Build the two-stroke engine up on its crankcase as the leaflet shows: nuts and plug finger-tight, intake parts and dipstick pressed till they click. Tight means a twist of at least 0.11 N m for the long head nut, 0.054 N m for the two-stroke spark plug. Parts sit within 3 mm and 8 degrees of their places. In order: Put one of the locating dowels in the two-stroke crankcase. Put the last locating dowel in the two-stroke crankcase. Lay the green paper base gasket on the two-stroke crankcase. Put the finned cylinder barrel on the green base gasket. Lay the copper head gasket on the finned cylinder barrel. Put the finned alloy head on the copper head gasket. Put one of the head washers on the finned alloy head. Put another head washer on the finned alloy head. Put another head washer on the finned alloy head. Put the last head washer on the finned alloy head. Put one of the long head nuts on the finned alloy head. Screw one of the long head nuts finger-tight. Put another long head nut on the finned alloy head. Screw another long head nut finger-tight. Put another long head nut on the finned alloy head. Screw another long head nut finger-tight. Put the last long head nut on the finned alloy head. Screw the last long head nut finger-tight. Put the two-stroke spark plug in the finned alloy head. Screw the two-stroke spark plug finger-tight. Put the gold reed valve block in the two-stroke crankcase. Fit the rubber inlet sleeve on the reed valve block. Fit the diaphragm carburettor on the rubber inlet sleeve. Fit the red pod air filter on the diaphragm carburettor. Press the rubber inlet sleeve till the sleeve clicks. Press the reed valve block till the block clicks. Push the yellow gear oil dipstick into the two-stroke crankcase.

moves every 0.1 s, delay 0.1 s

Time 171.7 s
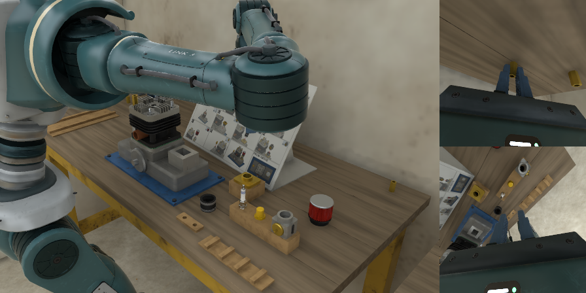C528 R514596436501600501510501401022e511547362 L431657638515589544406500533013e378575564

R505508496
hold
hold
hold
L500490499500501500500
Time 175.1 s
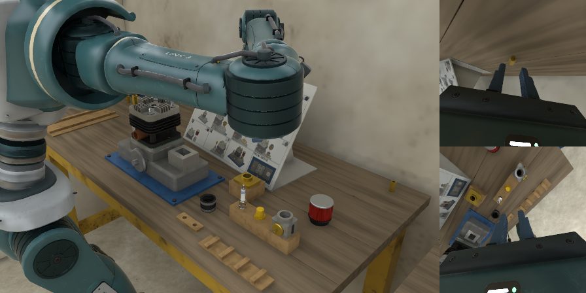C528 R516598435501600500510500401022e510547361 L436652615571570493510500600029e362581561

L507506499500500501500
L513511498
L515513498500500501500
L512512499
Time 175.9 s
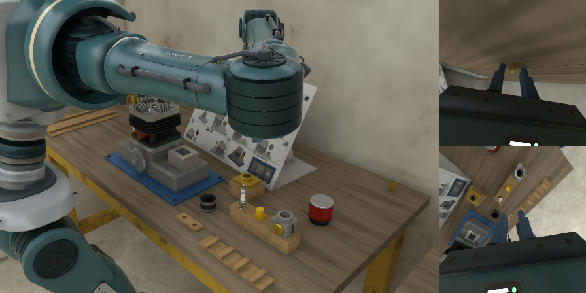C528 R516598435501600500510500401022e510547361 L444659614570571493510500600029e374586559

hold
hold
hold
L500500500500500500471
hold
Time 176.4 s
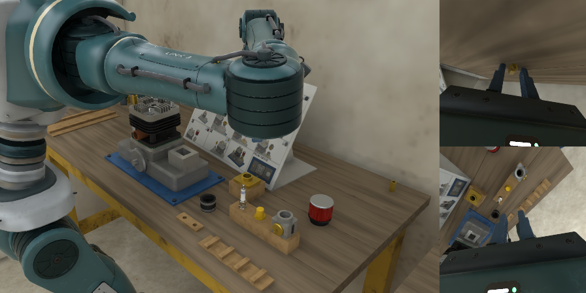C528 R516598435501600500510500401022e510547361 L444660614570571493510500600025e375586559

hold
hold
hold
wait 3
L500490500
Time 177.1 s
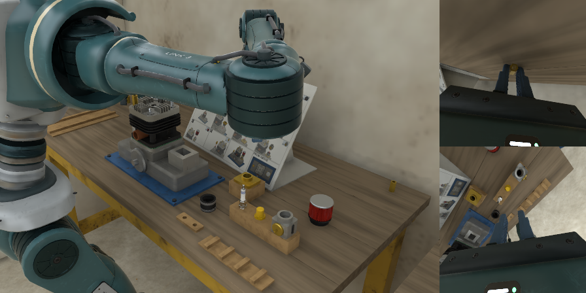C528 R516598435501600500510500401022e510547361 L444660614570571493510500600015e375586559

L500481500500500501500
L498477500500502504500
L498479499501505507500
L497488499503510516500
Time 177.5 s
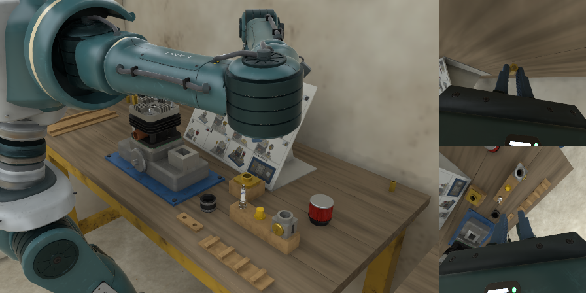C528 R516598435501600500510500401022e510547361 L444651614566575492513500599015e369580562

L495496500505516524500
L493499501508519529500
L492500501511520532500
L492500501514521532500
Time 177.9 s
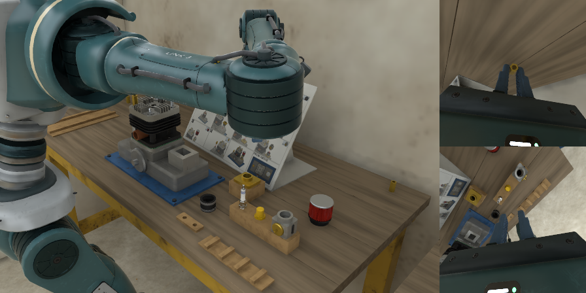C528 R516598435501600500510500401022e510547361 L441650614528595488538500592015e383572564

L492501501517521531500
L492502501519521529500
L492503500520521527500
L492504500523521525500
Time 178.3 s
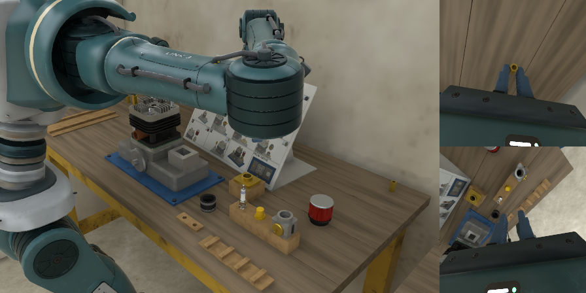C528 R516598435501600500510500401022e510547361 L437651614481597517568500573015e393567563

L492505500524520523500
L492505500524519520500
L494506500522517516500
L495506500516513511500e508501497
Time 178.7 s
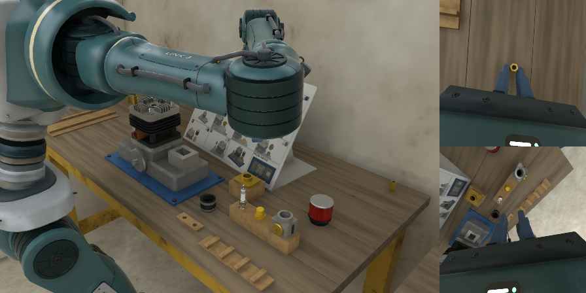C528 R516598435501600500510500401022e510547361 L435653614467579552584500554015e396567562

L497505500511508507500
hold
L499501499501501501500
L500500500
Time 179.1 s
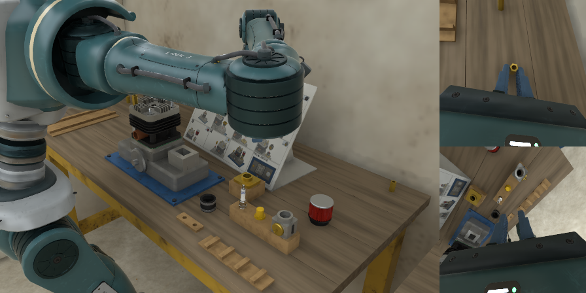C528 R516598435501600500510500401022e510547361 L434654614467571562588500548015e398567561

hold
L500501500
L500505500
L500508500
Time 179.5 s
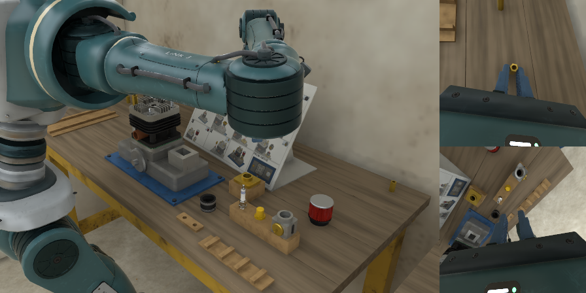C528 R516598435501600500510500401022e510547361 L434655614467571561588500548015e398568561

L500508499501500500500
L500505499
L500503500
L500503501
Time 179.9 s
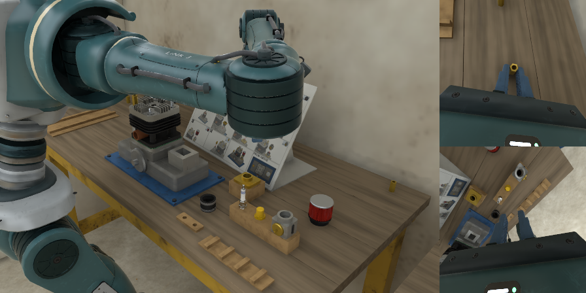C528 R516598435501600500510500401022e510547361 L434658614466571562588500548015e399570560

hold
hold
L500503500499501500514
L500503500499500499513
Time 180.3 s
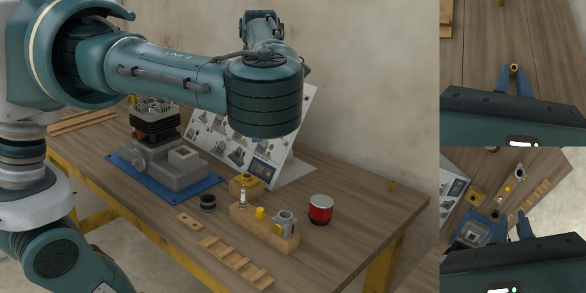C528 R516598435501600500510500401022e510547361 L434658614467571562588500547020e399570560

hold
L500500500500500500500
hold
hold
hold
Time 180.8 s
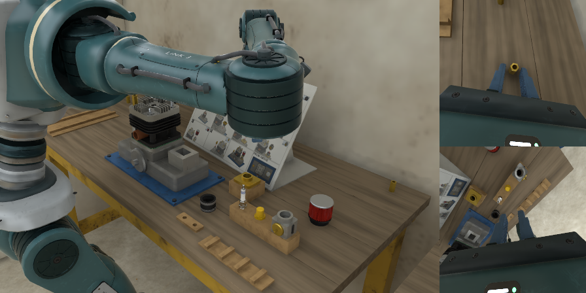C528 R516598435501600500510500401022e510547361 L434658614467571562588500547028e399570560

L502494495
L505487489
L508482485
L508481484499499500500
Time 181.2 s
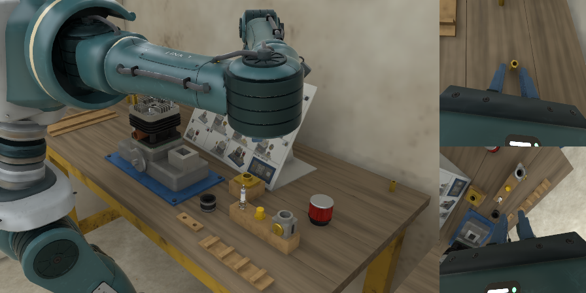C528 R516598435501600500510500401022e510547361 L436653609467571562588500547028e399566561

L505485490494495497500
L501491497488491493500
L498496504483486488500
L497497508479483484500
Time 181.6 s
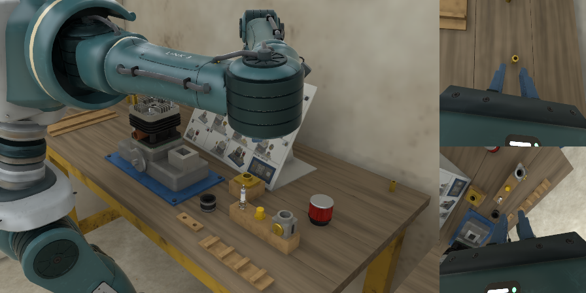C528 R516598435501600500510500401022e510547361 L437649608468583546581499558028e395562564

L495499510478482482500
L495500511479481480500
L495502510482483480500
L496503509486485482500
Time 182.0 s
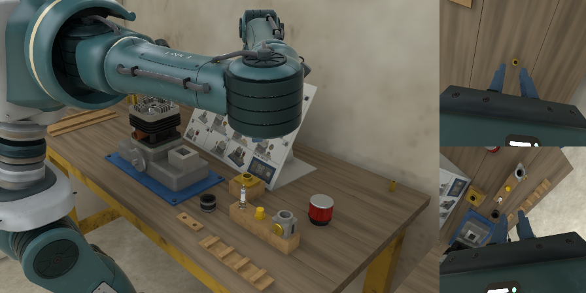C528 R516598435501600500510500401022e510547361 L435649613486598511563500578028e388564565

L497504507490489487500
L498505504494493491500
hold
hold
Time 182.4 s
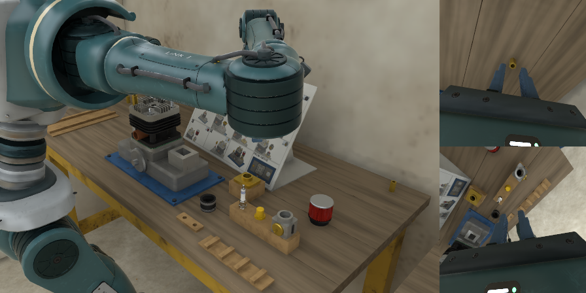C528 R516598435501600500510500401022e510547361 L434651615500600500553500585028e385567565

L500500500500500500500
hold
L500500500
hold
L500501500
L500506500
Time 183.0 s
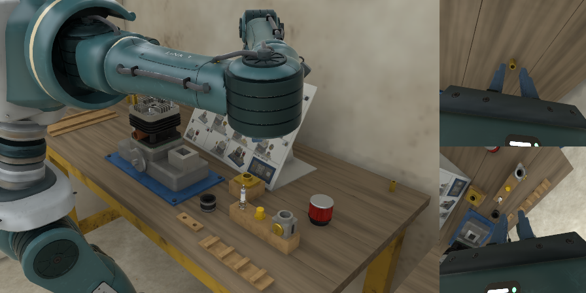C528 R516598435501600500510500401022e510547361 L434651615500600500553500585028e385567565

L500512500
L500515500
L499514500
L500509500
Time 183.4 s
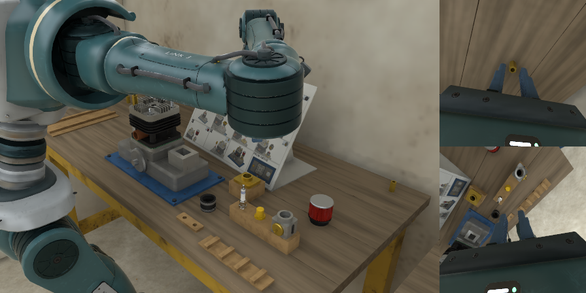C528 R516598435501600500510500401022e510547361 L433656615500600500553500585028e388571564

hold
L500501501
L500500500500500500472
hold
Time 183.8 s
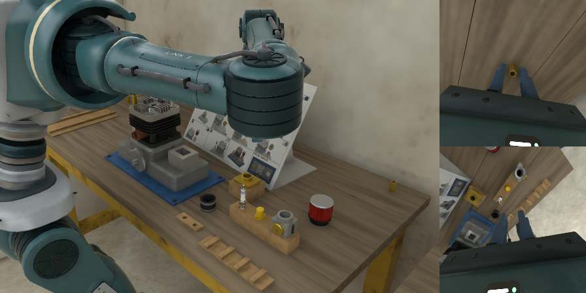C528 R516598435501600500510500401022e510547361 L433657615500600500553500585026e388571563

L500500500
hold
hold
hold
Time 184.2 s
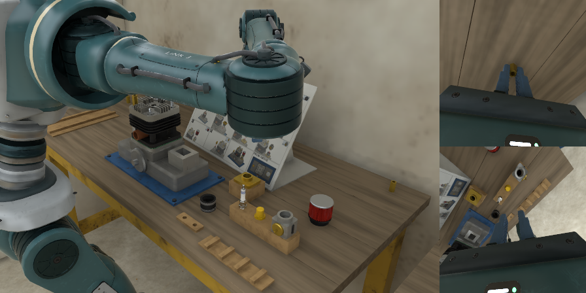C528 R516598435501600500510500401022e510547361 L433657615500600500553500585013e388571563

L500491499
L501481497500498500500
L503471488500491500500
L507465475499483500500
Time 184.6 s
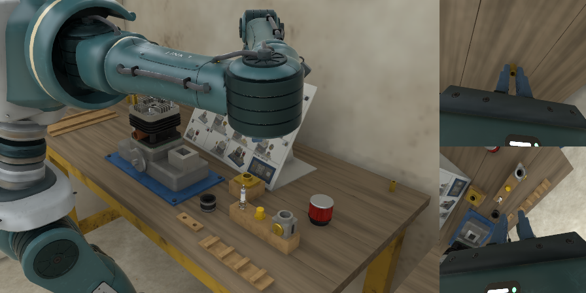C528 R516598435501600500510500401022e510547361 L434650612500600501548499588013e383566566

L509462463499476500500
L512463456499472500500
L513464453499469500500
L513466452499469500500
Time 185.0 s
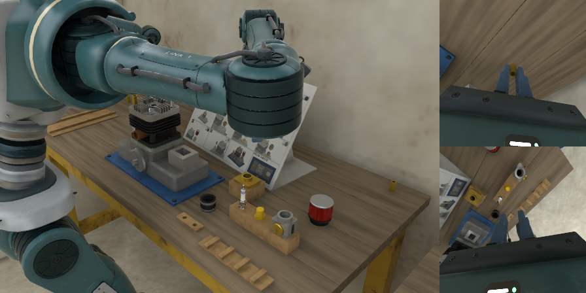C528 R516598435501600500510500401022e510547361 L440634595500600501511499599013e373556568

L514467451499468500500e497481502
L514469450499467500500e503482501
L515469449499466501500e505488500
L515469449499466500500e511489500
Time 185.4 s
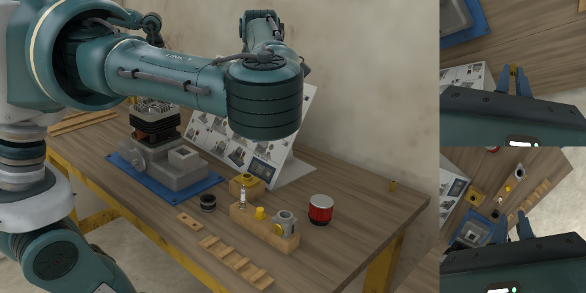C528 R516598435501600500510500401022e510547361 L446620574500600501463499593013e373550569

L515472448499466500500e515489499
L515473449499466500500e520488498
L516473448499466501500e524487497
L515475448500466501500
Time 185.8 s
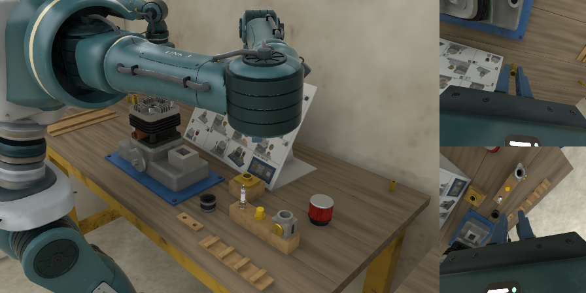C528 R516598435501600500510500401022e510547361 L454607549500600501419499559013e380544568

L516476447500464500500
L516478447500464500500
L516482446499463500500
L515486447499464500500
